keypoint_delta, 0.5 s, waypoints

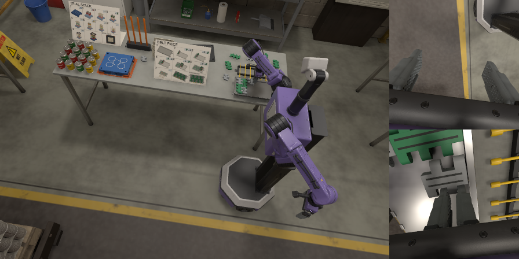R 579 1451 1314, 0 100 0, 13 0 99, 13. L 599 1169 275, 0 100 0, 41 0 91, 94. Base. Camera 1525, 6 86 50, 100 -7 0

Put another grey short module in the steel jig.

R500510503502499513498499487 L500500500 B500500500
